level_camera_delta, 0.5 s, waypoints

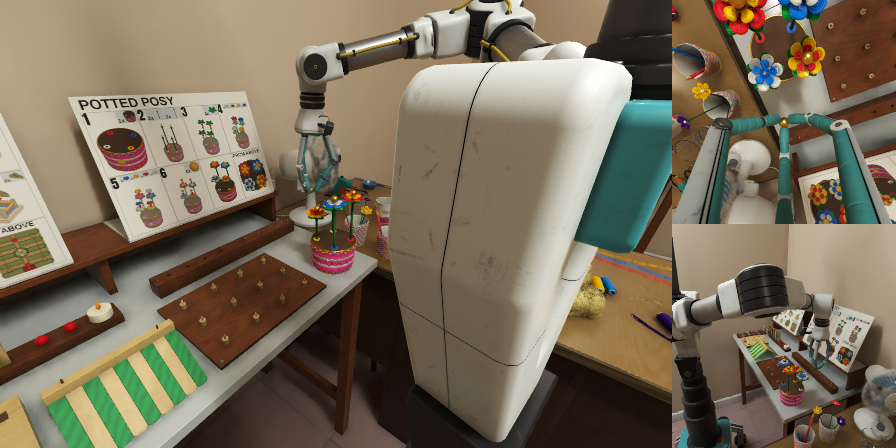R -55 287 773, -1 100 1, -100 -1 -4, 11, tips 0 -12 200, 10 7 201, -10 7 200. Base. Camera 459, 2 45 89, 100 -4 0

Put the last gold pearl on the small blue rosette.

R558486458499492499489t500504499i490496497m510497497 B500500500
